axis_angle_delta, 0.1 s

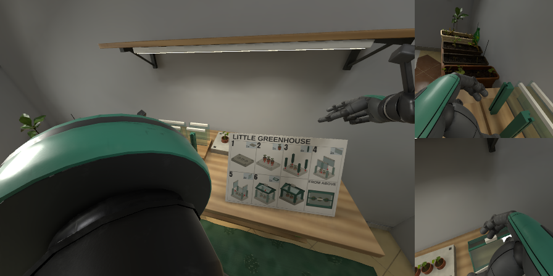R 589 220 369, -12 73 -67, 99 15 -1, 66, tips 15 6 124, 24 87 126, 6 87 125, -10 40 66, -22 39 60. L 82 704 197, 58 55 -61, 69 -72 1, 64, tips 15 -7 124, 24 -86 126, 7 -87 126, -10 -40 66, -21 -39 60. Base. Head 60 35. Camera 65 69 587, 39 71 -59, 86 -51 -4

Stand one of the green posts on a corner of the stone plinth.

right position: -0.1 0.6 -0.1; rotation: -0.99 -0.11 0.09 0.3; gripper: 6.6; thumb: 0.0 0.0 0.0; index: -0.1 0.0 0.0; ring: 0.0 0.0 0.0; little: 0.0 0.0 0.0
left position: -0.1 0.5 -0.3; rotation: -0.99 -0.11 -0.02 0.3; gripper: 6.4; thumb: 0.0 0.0 0.0; index: 0.0 0.0 0.0; middle: 0.0 0.0 0.0; ring: 0.0 0.0 0.0; little: 0.0 0.0 0.0
base: -0.3 2.9 -0.1
head: -0.1 0.0
